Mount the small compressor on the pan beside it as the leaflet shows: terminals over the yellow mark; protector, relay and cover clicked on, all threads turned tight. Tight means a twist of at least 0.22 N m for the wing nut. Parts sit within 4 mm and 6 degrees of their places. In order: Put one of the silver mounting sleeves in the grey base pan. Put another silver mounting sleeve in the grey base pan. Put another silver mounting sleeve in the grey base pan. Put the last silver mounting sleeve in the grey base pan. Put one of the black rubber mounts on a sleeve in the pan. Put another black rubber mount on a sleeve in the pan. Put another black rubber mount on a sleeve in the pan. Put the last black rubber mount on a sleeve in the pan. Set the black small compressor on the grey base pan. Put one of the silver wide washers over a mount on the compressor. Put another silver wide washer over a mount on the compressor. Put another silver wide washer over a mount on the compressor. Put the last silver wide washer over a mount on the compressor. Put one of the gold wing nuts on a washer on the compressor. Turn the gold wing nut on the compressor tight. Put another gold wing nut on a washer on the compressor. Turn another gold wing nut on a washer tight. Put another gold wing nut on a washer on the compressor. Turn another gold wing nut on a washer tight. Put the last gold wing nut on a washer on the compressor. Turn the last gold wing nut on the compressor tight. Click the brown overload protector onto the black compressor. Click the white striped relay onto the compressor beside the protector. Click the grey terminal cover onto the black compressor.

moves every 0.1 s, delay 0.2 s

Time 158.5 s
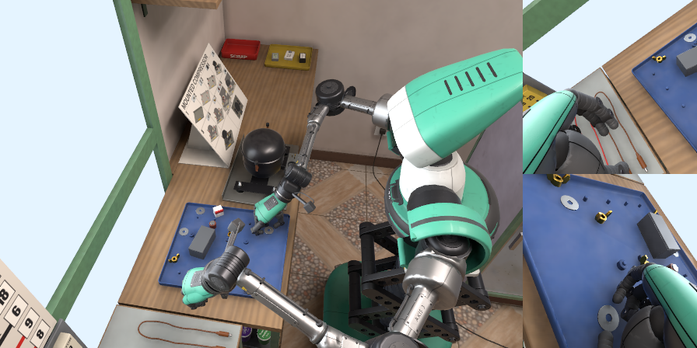C547 R508764430499600500411500454021t516522606i517572607m506544574r490540566l478539560e561700521 L476714353523597508595480477040t515481624i524426625m507426625r490460566l479461560e560687306

Ri501496500
Rt501503500i500496501
Ri500496501
Rt500503500i500496501
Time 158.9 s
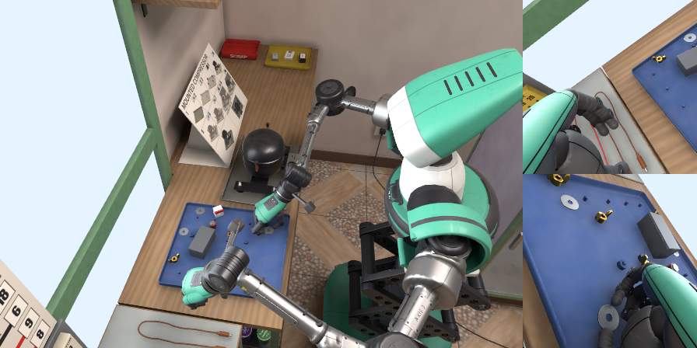C547 R508764431500600500411500454016t517525606i518568607m506544574r490540566l478539560e561700521 L476714353523597508595480477040t515481624i524426625m507426625r490460566l479461560e560687306

Rt500503500i500495500
Rt500502500
Rt500500499i500498499r500500499
Rt500502498i501496498m500500497r500500497l501500497
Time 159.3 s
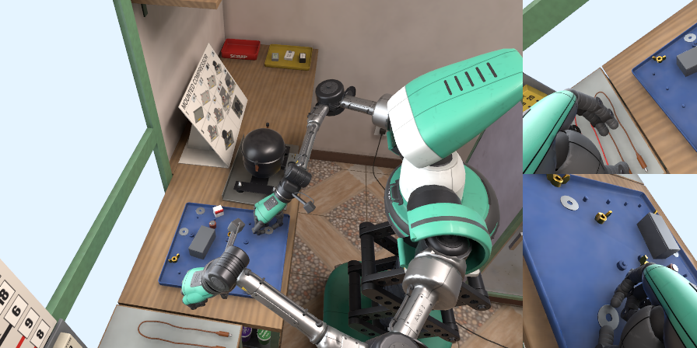C547 R508763430500600500411500454013t517527607i517566608m506544574r490540566l478539560e561700521 L476714353523597508595480477040t515481624i524426625m507426625r490460566l479461560e560687306

hold
Rt500504499m500500497r500500497
Rm500500497r500500497l500500498
Rt500503499m500500497l500500498
Rm500500497r500500497l500500498
Rm500500497r500500497l501501498
